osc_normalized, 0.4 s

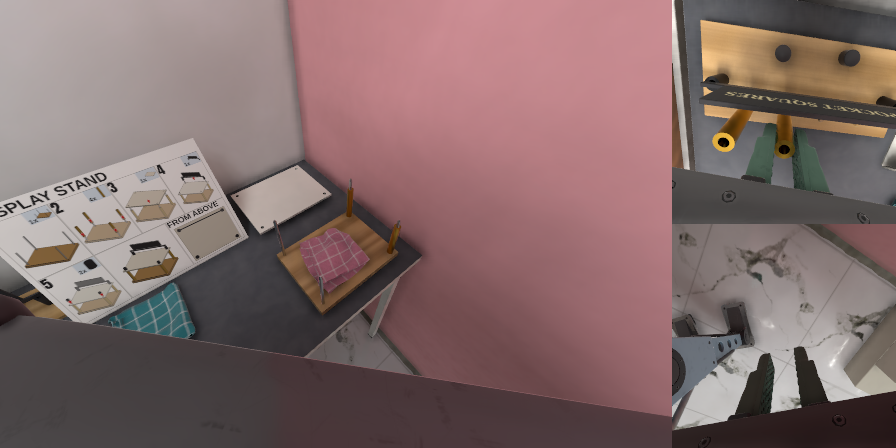R 64 -316 502, 0 -1 -100, -1 -100 1, 22. L 153 816 905, 0 0 -100, 67 -74 0, 17. Base. Head 8 50. Camera 145 11 1388, 64 9 -77, 14 -99 0

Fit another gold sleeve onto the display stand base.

[0.000, 0.000, 0.000, 0.000, 0.000, 0.000, 0.60, 0.002, -0.006, 0.143, 0.000, -0.001, -0.007, 1.00, 0.000, 0.000, 0.000, 0.000, 0.000]
